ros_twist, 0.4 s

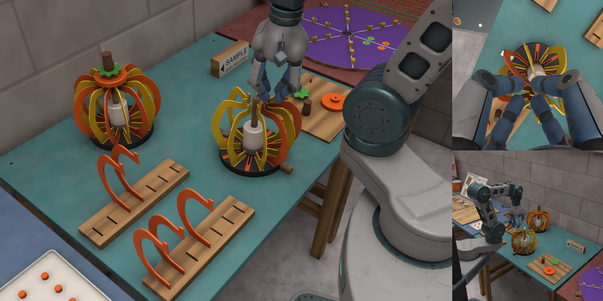R 376 -184 230, 6 1 -100, 82 -58 4, 19, tips 0 -19 158, 19 0 157, 0 19 157, -19 0 158. Base. Camera 249 542 748, 22 -70 -69, -95 -30 1

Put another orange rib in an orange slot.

twist: {linear: {x: 0.078, y: 0.221, z: 0.009}, angular: {x: 0.00, y: 0.16, z: -0.47}}
gripper: {position: 0.019}
thumb: {thumb_x: 0.000, thumb_y: 0.000, thumb_z: 0.000}
index: {index_x: 0.000, index_y: 0.000, index_z: 0.000}
middle: {middle_x: 0.000, middle_y: 0.000, middle_z: 0.000}
ring: {ring_x: 0.000, ring_y: 0.000, ring_z: 0.000}
cmd_vel: {linear: {x: 0.000, y: 0.000}, angular: {z: 0.000}}
